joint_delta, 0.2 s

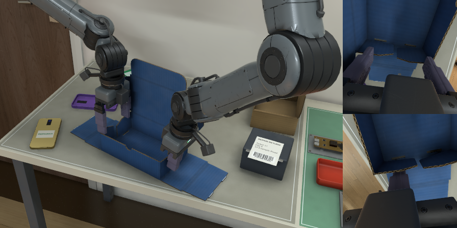R joints -29 26 -45 92 -1 -45 -28, 77 -118 844, 4 17 -98, 98 -19 0, 0. L joints 16 31 -88 93 -36 -57 20, 145 103 875, -2 0 -100, -98 18 2, 94. Torso joints 728. Base. Camera -644 -406 1540, 76 32 -57, 40 -91 3

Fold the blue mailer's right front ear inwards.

R512475471491534484485500 L503497487487523507489501 T499 B500500500
